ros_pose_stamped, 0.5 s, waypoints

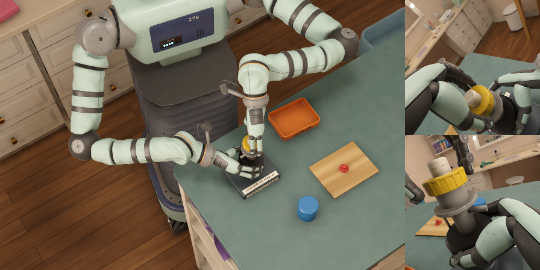R 471 64 96, -15 89 -42, 99 17 0, 63, tips 12 3 104, 17 77 105, 3 79 105. L 472 59 186, -2 -9 -100, -99 17 0, 54, tips 13 -6 104, 18 -72 105, 4 -73 105. Camera 1239 -251 1565, -51 12 -85, 34 94 -7
right_pose: {position: {x: 0.4706, y: 0.0637, z: 0.0964}, orientation: {x: -0.544, y: -0.645, z: -0.347, w: 0.411}}
right_gripper: {position: 0.0626}
right_thumb: {thumb_x: 0.0124, thumb_y: 0.0028, thumb_z: 0.1043}
right_index: {index_x: 0.0170, index_y: 0.0770, index_z: 0.1052}
right_middle: {middle_x: 0.0030, middle_y: 0.0789, middle_z: 0.1051}
left_pose: {position: {x: 0.4721, y: 0.0593, z: 0.1860}, orientation: {x: 0.643, y: -0.765, z: 0.027, w: 0.034}}
left_gripper: {position: 0.0538}
left_thumb: {thumb_x: 0.0126, thumb_y: -0.0061, thumb_z: 0.1043}
left_index: {index_x: 0.0178, index_y: -0.0725, index_z: 0.1053}
left_middle: {middle_x: 0.0036, middle_y: -0.0726, middle_z: 0.1049}

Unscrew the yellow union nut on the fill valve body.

right_pose: {position: {x: 0.4716, y: 0.0626, z: 0.0967}, orientation: {x: -0.542, y: -0.646, z: -0.345, w: 0.412}}
right_gripper: {position: 0.0480}
right_thumb: {thumb_x: 0.0158, thumb_y: 0.0547, thumb_z: 0.0883}
right_index: {index_x: 0.0166, index_y: 0.0413, index_z: 0.0993}
right_middle: {middle_x: 0.0035, middle_y: 0.0598, middle_z: 0.1027}
left_pose: {position: {x: 0.4725, y: 0.0584, z: 0.1866}, orientation: {x: 0.634, y: -0.774, z: -0.002, w: 0.001}}
left_gripper: {position: 0.0497}
left_thumb: {thumb_x: 0.0127, thumb_y: -0.0078, thumb_z: 0.1043}
left_index: {index_x: 0.0179, index_y: -0.0709, index_z: 0.1052}
left_middle: {middle_x: 0.0036, middle_y: -0.0701, middle_z: 0.1050}
